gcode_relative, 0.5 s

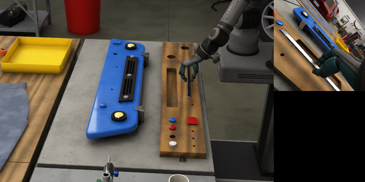R 318 271 62, 0 0 -100, 100 0 0, 12, tips 13 26 104, 17 51 105, 3 51 106. Base. Camera 453 1943 969, 4 -86 -50, -100 -6 2

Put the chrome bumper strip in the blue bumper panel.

G91 G1 X108.9 Y-14.9 Z7.5 A0.0 B0.0 C0.0 S0.0
